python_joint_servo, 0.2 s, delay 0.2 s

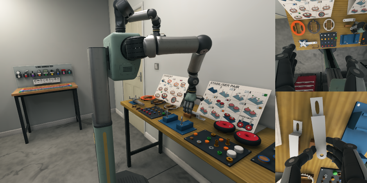R joints 95 19 -128 89 -53 9 -46, 530 -125 64, -5 3 -100, -91 -42 3, 22, tips 0 -20 144, 23 20 146, 0 20 146, -23 19 146. L joints -19 146 51 110 -82 54 -120, 431 225 528, 0 0 -100, 0 -100 0, 126, tips 0 76 145, 23 -74 147, 0 -74 147, -23 -74 147. Torso joints 870. Base. Camera -208 -980 495, 34 91 -24, 93 -36 -3
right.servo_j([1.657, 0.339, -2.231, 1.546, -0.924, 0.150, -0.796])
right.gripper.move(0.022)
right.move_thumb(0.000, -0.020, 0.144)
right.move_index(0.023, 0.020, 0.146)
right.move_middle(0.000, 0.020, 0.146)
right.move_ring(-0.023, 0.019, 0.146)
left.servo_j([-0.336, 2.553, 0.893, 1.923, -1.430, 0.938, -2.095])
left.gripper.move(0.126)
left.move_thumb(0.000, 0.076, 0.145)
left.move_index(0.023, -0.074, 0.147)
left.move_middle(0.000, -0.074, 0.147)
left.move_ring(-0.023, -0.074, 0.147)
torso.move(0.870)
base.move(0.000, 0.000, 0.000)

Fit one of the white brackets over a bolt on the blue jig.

right.servo_j([1.686, 0.360, -2.214, 1.687, -0.955, 0.098, -0.991])
right.gripper.move(0.008)
right.move_thumb(0.000, -0.002, 0.137)
right.move_index(0.023, 0.009, 0.142)
right.move_middle(0.000, 0.008, 0.142)
right.move_ring(-0.023, 0.009, 0.143)
